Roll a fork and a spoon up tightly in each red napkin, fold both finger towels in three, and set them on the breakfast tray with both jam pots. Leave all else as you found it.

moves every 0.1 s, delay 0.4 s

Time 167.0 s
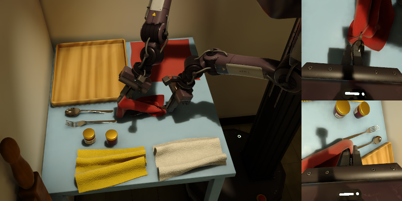C549 R472738456446579472416447513005e522631532 L519757461464592489469500595005e604669424

hold
hold
hold
hold
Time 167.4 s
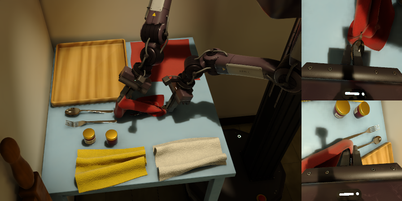C549 R472738456446579473416447513005e522631531 L519757461464592488469500595005e604669424

hold
hold
hold
hold
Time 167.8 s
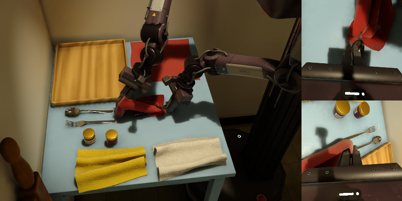C549 R472738455446579473416447513005e522631531 L518757461464592489469500595005e604669424

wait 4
R499498499
R497499499500501501500
R495499498500501502500
R494499498500501502500
R493499498500501502500
R493499497500501503500
R494500497501501503500
R496502499
